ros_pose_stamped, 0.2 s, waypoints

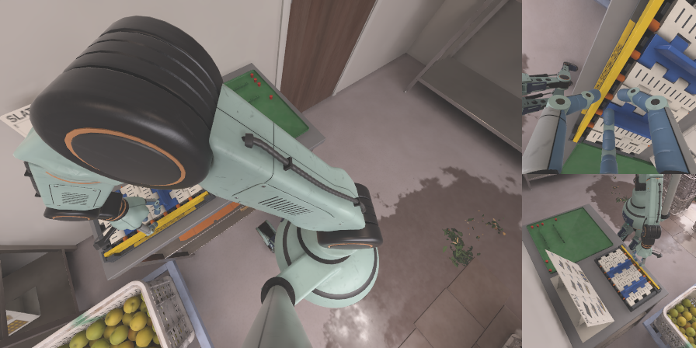R 290 432 897, 0 1 -100, 100 -1 0, 29, tips 0 -22 146, 20 11 147, -20 11 147. Base. Head -34 68. Camera 21 178 1481, 32 -21 -92, -55 -83 0
pose: {position: {x: 0.2898, y: 0.4319, z: 0.8969}, orientation: {x: -0.710, y: -0.704, z: -0.006, w: 0.003}}
gripper: {position: 0.0290}
thumb: {thumb_x: 0.0000, thumb_y: -0.0224, thumb_z: 0.1465}
index: {index_x: 0.0196, index_y: 0.0113, index_z: 0.1467}
middle: {middle_x: -0.0196, middle_y: 0.0111, middle_z: 0.1468}
base: {forward: 0.0000, left: 0.0000, turn_left: 0.000}
head: {pan: -0.588, tilt: 1.181}

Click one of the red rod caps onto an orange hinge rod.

pose: {position: {x: 0.2900, y: 0.4323, z: 0.9246}, orientation: {x: -0.710, y: -0.704, z: -0.002, w: 0.002}}
gripper: {position: 0.0280}
thumb: {thumb_x: 0.0000, thumb_y: -0.0223, thumb_z: 0.1464}
index: {index_x: 0.0189, index_y: 0.0114, index_z: 0.1462}
middle: {middle_x: -0.0190, middle_y: 0.0112, middle_z: 0.1463}
base: {forward: 0.0000, left: 0.0001, turn_left: 0.000}
head: {pan: -0.586, tilt: 1.180}
